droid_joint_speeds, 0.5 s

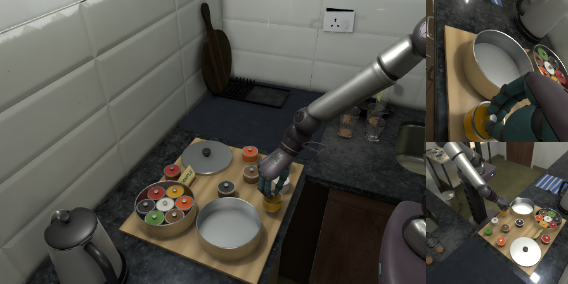R joints 67 47 44 111 13 31 -100, 451 -112 90, 0 0 -100, 58 82 0, 5, tips 16 37 124, 23 59 125, 6 57 125, -10 40 59, -21 39 54. Torso joints 741. Base. Camera 267 593 834, 37 -70 -61, -90 -44 -5

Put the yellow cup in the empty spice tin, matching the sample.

[-0.42, -0.10, -0.01, -0.23, 0.03, 0.05, 0.39, 1.00, 0.000, 0.000, 0.000, 0.000, 0.000, 0.000, 0.000, 0.000, 0.000, -0.002, 0.003, -0.003, -0.001, 0.002, -0.004, 0.000, 0.000, 0.000, 0.000]
